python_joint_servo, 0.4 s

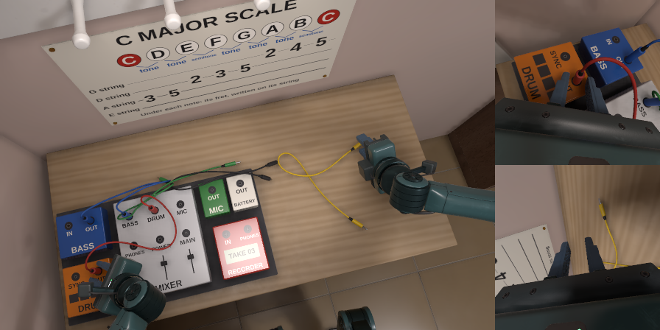R joints 97 42 -102 107 -131 66 -20, 584 -160 132, 70 1 -71, -71 -13 -70, 26. L joints 105 78 -122 118 -143 83 -73, 447 486 79, 41 61 -68, 83 -55 1, 28. Torso joints 386. Base. Camera 347 155 1039, 27 -5 -96, -23 -97 -1
right.servo_j([1.690, 0.727, -1.785, 1.868, -2.289, 1.147, -0.342])
right.gripper.move(0.026)
left.servo_j([1.832, 1.363, -2.136, 2.062, -2.495, 1.445, -1.269])
left.gripper.move(0.028)
torso.move(0.386)
base.move(0.000, 0.000, 0.000)

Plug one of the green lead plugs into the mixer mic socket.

left.servo_j([1.879, 1.383, -2.089, 2.150, -2.447, 1.548, -1.291])
